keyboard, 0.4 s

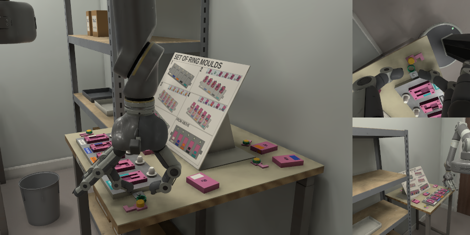R -76 349 626, -2 100 0, -100 -2 4, 33, tips 0 -30 158, 30 124 158, 0 26 160, -30 125 156. Base. Camera 376, 0 28 96, 100 0 0

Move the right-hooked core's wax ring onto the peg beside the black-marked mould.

> f3 w2 q2 x1
